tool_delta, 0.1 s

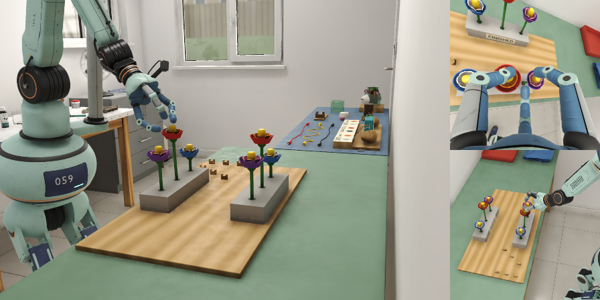R -161 186 1064, 56 64 -52, -68 0 -73, 36, tips 0 -26 146, 22 12 146, -23 13 147. Base. Camera 406, -1 25 97, 100 3 0

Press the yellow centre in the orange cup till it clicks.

R498500500500500500499t500499500i500500499m500500499
